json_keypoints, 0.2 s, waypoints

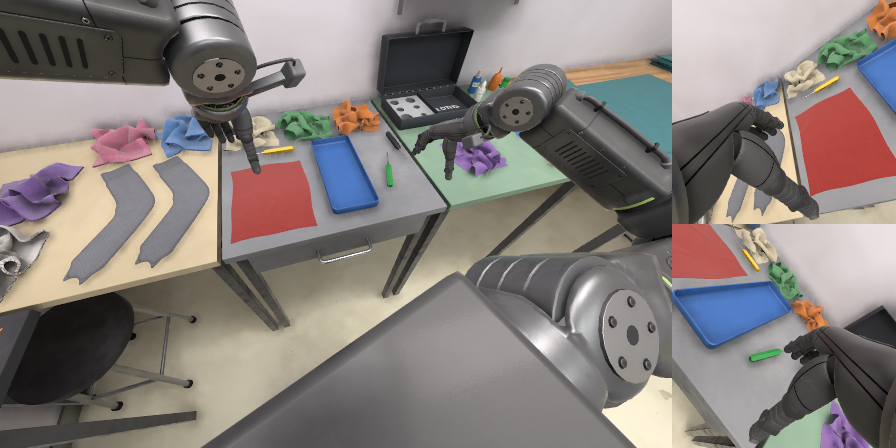R 358 -439 918, 0 0 -100, 100 0 0, 81, tips 13 -10 103, 18 89 104, 3 90 105, -11 90 102, -24 88 86. L 467 -83 1021, 0 0 -100, -100 0 0, 81, tips 13 10 103, 18 -89 104, 3 -90 105, -11 -90 102, -24 -88 86. Base. Head -32 54. Camera 113 -39 1262, 50 -31 -81, -52 -85 0
{"right": {"points": [358.5, -439.6, 1037.9, 308.1, -439.5, 918.0, 408.7, -439.5, 917.9], "thumb": [12.5, -10.3, 103.3], "index": [17.8, 89.0, 104.3], "middle": [3.3, 89.6, 105.3], "ring": [-10.6, 89.9, 102.2], "little": [-23.7, 87.8, 85.8]}, "left": {"points": [466.8, -83.4, 1141.2, 416.3, -83.3, 1021.3, 516.9, -83.3, 1021.2], "thumb": [12.7, 10.4, 103.3], "index": [17.7, -89.1, 104.2], "middle": [3.3, -89.6, 105.2], "ring": [-10.5, -90.1, 102.1], "little": [-23.7, -87.9, 85.7]}, "base": [0.0, 0.0, 0.000], "head": [-0.553, 0.940]}

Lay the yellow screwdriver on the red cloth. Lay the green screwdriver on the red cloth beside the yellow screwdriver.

{"right": {"points": [358.6, -438.9, 1038.5, 308.2, -438.8, 918.5, 408.8, -438.7, 918.4]}, "left": {"points": [467.0, -82.6, 1141.4, 416.5, -82.5, 1021.5, 517.1, -82.4, 1021.3]}, "base": [12.9, -13.1, -0.056]}
